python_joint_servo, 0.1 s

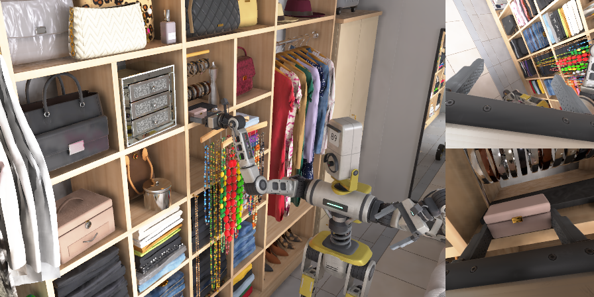R joints 106 12 20 76 97 71 -6, 320 -608 1579, 0 -100 -6, -100 0 0, 89. L joints 120 62 -71 73 -52 100 3, 439 307 1389, 31 -69 -66, -59 -68 43, 110. Torso joints 475. Camera 1757 600 2200, -74 -55 -38, -60 80 0
right.servo_j([1.846, 0.201, 0.358, 1.331, 1.692, 1.240, -0.096])
right.gripper.move(0.089)
left.servo_j([2.102, 1.084, -1.247, 1.270, -0.899, 1.743, 0.048])
left.gripper.move(0.110)
torso.move(0.475)

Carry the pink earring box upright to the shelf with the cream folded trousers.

right.servo_j([1.888, 0.180, 0.328, 1.284, 1.659, 1.267, -0.077])
right.gripper.move(0.060)
left.servo_j([2.101, 1.085, -1.247, 1.270, -0.899, 1.743, 0.047])
